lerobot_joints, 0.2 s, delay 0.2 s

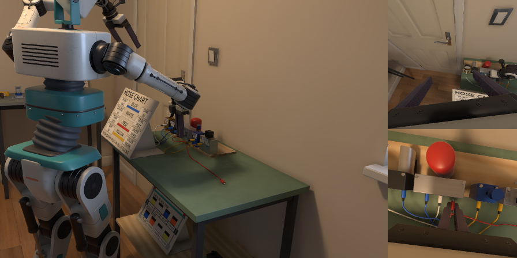R joints 54 36 -59 82 -126 91 -108, 540 -254 51, 10 -6 -99, -57 -82 0, 11. L joints 131 29 -103 91 -81 70 -134, 574 75 472, 58 -18 -79, -30 -95 0, 128. Torso joints 384. Base. Camera -953 -974 551, 88 38 -27, 41 -91 5
{"right_j1.pos": 53.9, "right_j2.pos": 35.6, "right_j3.pos": -59.2, "right_j4.pos": 82.2, "right_j5.pos": -125.7, "right_j6.pos": 90.9, "right_j7.pos": -107.8, "right_grip.pos": 8, "left_j1.pos": 130.7, "left_j2.pos": 28.6, "left_j3.pos": -102.8, "left_j4.pos": 91.2, "left_j5.pos": -80.8, "left_j6.pos": 70.2, "left_j7.pos": -133.7, "left_grip.pos": 100, "t1.pos": 383.8, "forward.pos": 0.0, "left.pos": 0.0, "turn_left.pos": 0.0}

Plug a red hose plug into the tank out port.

{"right_j1.pos": 55.3, "right_j2.pos": 34.7, "right_j3.pos": -59.2, "right_j4.pos": 77.6, "right_j5.pos": -125.3, "right_j6.pos": 89.7, "right_j7.pos": -110.8, "right_grip.pos": 0, "left_j1.pos": 130.5, "left_j2.pos": 28.4, "left_j3.pos": -102.8, "left_j4.pos": 90.9, "left_j5.pos": -80.8, "left_j6.pos": 70.2, "left_j7.pos": -133.8, "left_grip.pos": 100, "t1.pos": 383.8, "forward.pos": 0.0, "left.pos": 0.0, "turn_left.pos": 0.0}
